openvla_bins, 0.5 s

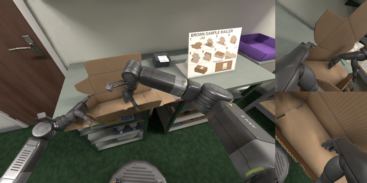R -35 72 568, 26 87 43, -52 -25 82, 96, tips 13 -20 120, 21 106 124, 4 108 125, -12 107 122, -28 103 103. L -210 87 534, 99 2 12, 6 76 -65, 96, tips 15 36 106, 21 -130 107, 4 -131 108, -13 -131 105, -30 -124 85. Base. Head 3 45. Camera 1357, 0 -66 -75

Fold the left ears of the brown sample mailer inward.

128 128 128 128 128 128 247 130 136 129 128 128 128 128 127 128 128 128 128 128 128 128 141 126 130 131 115 86 255 128 128 128 128 128 128 128 128 128 128 128 128 127 127 127 128 128 128 128 128
